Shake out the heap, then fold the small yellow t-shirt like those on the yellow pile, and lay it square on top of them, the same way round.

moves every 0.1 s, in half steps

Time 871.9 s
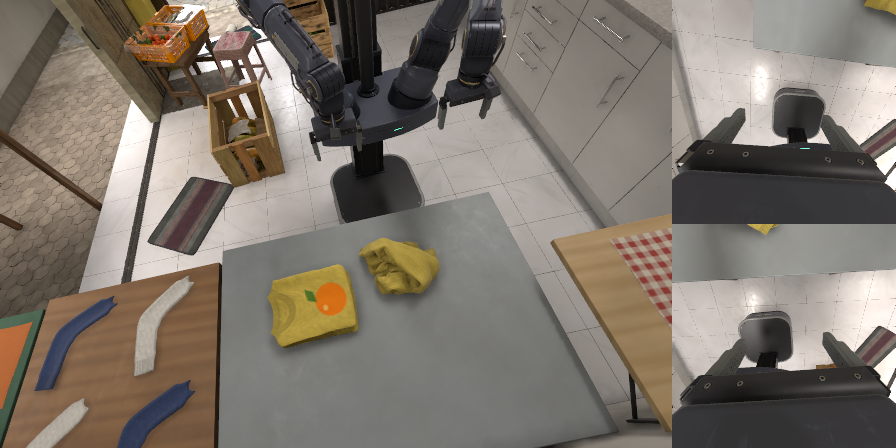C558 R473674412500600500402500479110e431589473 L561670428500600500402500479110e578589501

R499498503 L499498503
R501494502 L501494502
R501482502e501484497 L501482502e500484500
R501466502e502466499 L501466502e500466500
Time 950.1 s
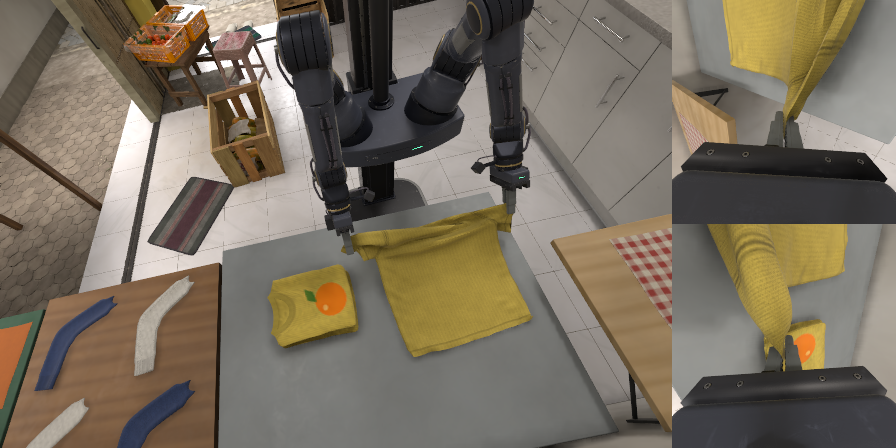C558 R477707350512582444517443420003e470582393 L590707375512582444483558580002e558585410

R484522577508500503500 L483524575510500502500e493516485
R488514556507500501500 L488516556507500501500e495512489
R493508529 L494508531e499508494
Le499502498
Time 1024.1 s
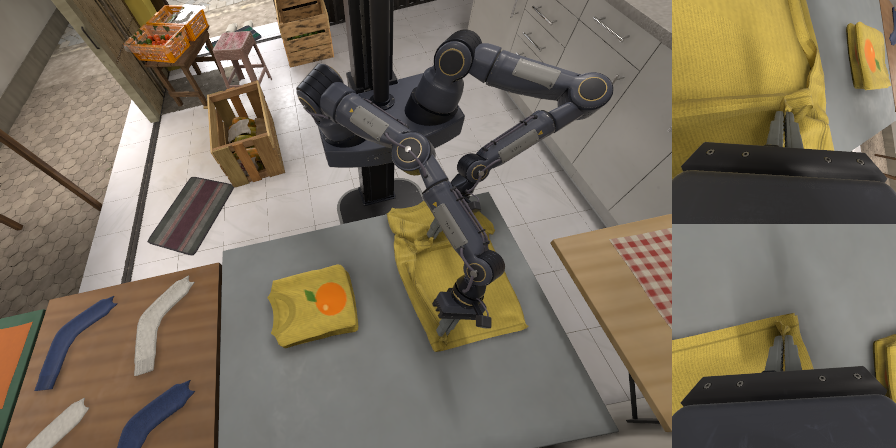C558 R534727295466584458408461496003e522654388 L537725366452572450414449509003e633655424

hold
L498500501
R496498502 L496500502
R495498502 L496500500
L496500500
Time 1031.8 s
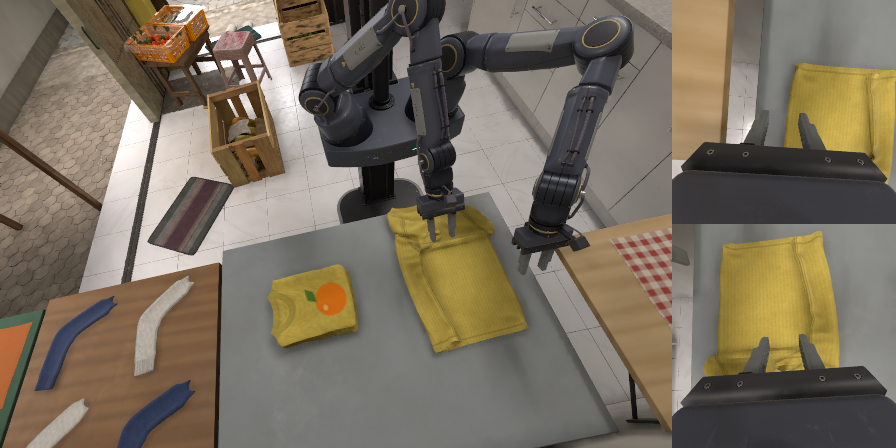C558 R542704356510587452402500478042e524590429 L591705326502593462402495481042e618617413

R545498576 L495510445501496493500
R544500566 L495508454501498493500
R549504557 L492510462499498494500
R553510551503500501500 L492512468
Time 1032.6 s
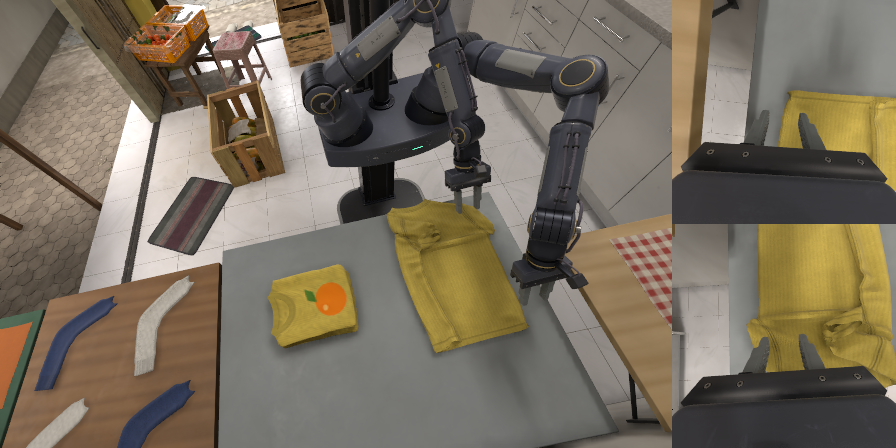C558 R566710379510588453402500479042e536603457 L589712310508593463402500478042e608627401

R566532530 L490520487
R553526520 L490514493
R534516513 L493508499
R513506505
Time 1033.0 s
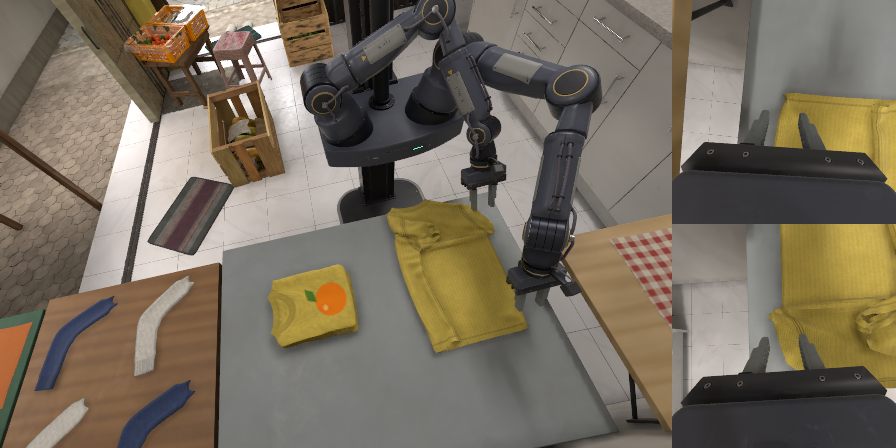C558 R577716384510588454402500479042e540613461 L588716308508593463402500479042e606630399

hold
hold
hold
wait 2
R500498500 L499496503
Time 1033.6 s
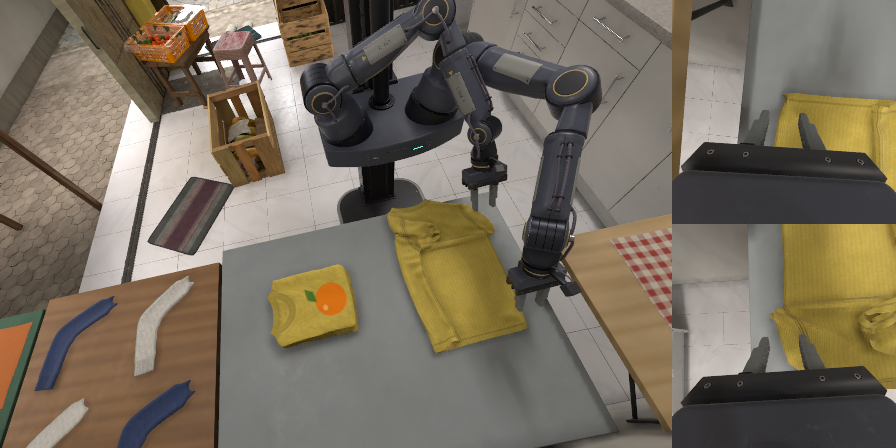C558 R578716384510588454402500479042e540613461 L588716308508593463402500478042e606630399

hold
hold
hold
R496506495507500501500 L496510500
R498514490515500504500 L497522497
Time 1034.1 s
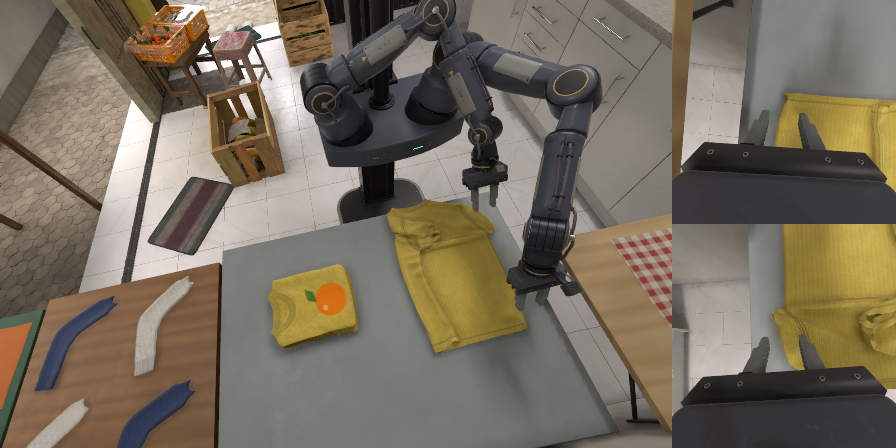C558 R578716383510589455402500478042e540612460 L588716308508593463402500478042e606631399

R497524484524500505500 L497536493
R498528486528500505500 L497540493e493538490
R497530488527500506500 L495536494
R498528496519500504500 L497528497
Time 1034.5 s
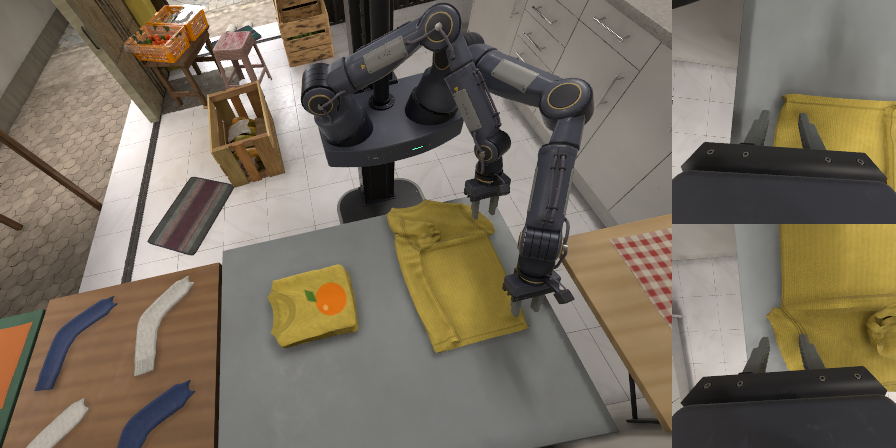C558 R578722380506596472402500479042e541612444 L587724307508593463402500478042e604637397

R498524501510500502500 L497522499
R498522501 L498520501
R498522501 L497516499
R500522500 L497512499
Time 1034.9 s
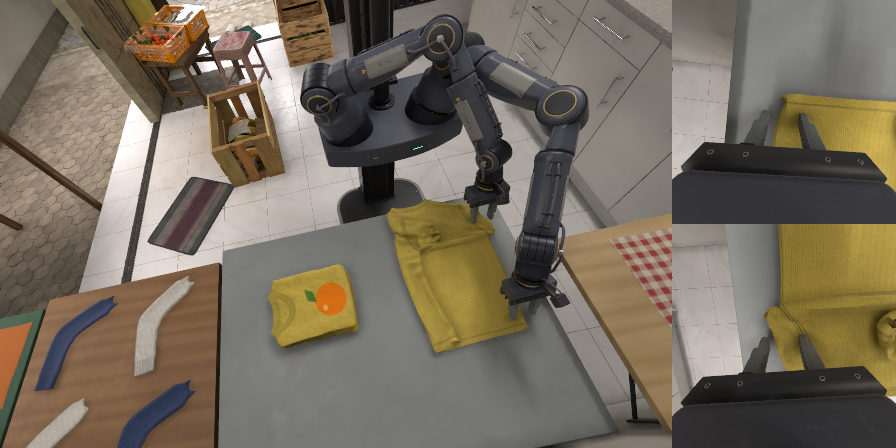C558 R578727380505597476402500479042e542615440 L587729306508593463402500478042e603640396

R500516500
R498512501 L498500501
R496506502
hold
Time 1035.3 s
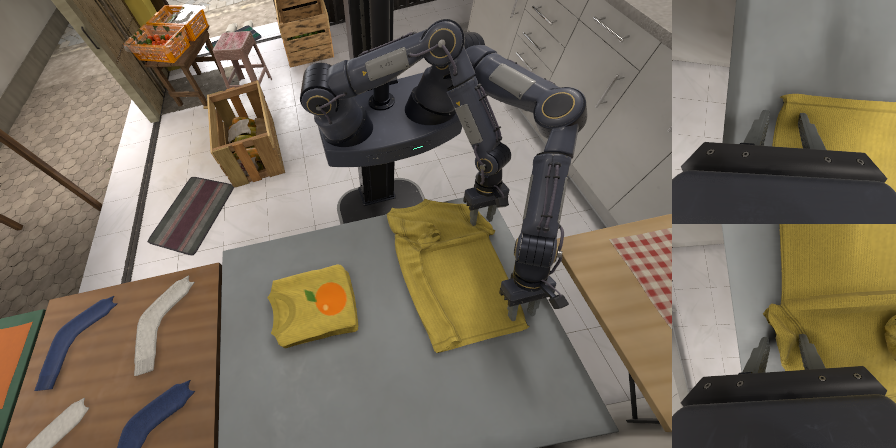C558 R578730380505597476402500479042e542617439 L587730306508593463402500478042e603641396

hold
R496504502500500500494 L498498501500500500494
L496498502
R496502500
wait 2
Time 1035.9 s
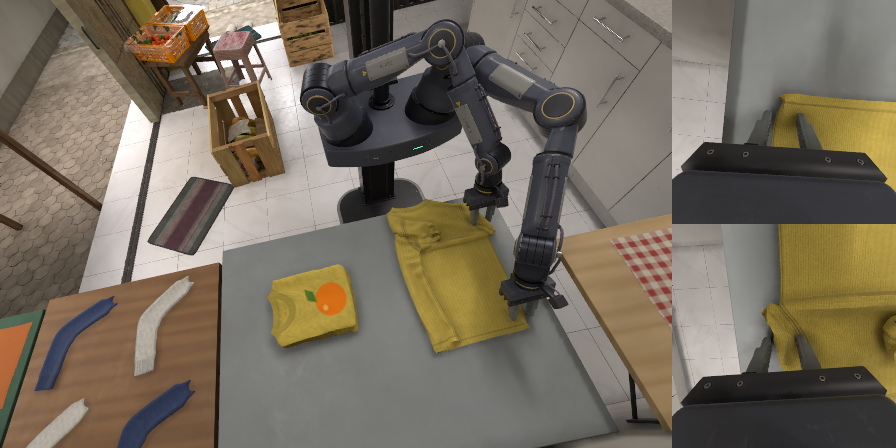C558 R578730379505597476402499479036e542617439 L587730306508593463402500478036e603641395

hold
R498502501502500499494 L498498501500500500494
R496502502
R495502502499500498493 L496500500500500500494
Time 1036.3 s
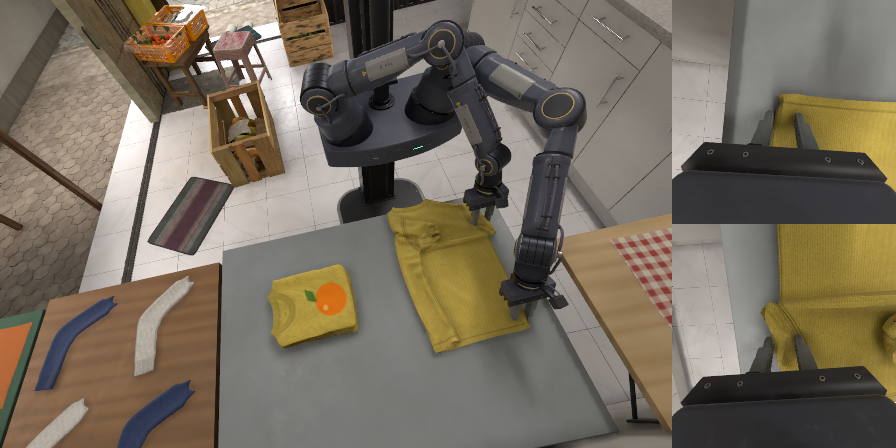C558 R578730379505597477402499479024e542617438 L587730306508593463402500478024e603641395

R494502501499500498500 L494498501
R494504501500500500494 L492498501500500500494
R492504501 L492498501
R492502501500500500494 L491498500500500500494
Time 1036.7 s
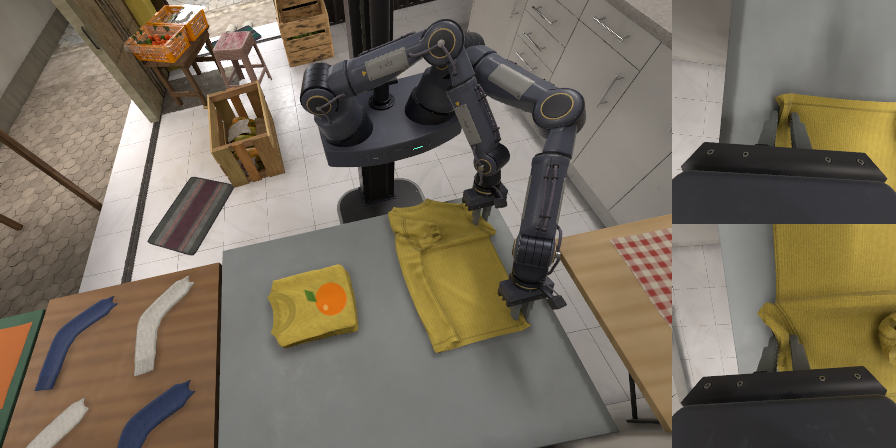C558 R577730379505597476402499479012e542617438 L586730306508593463402500478012e602641395

R492502501
R492504501500500500496 L494500501500500500496
R491504500 L494498501
R491504500500500500495 L494498501500500500495
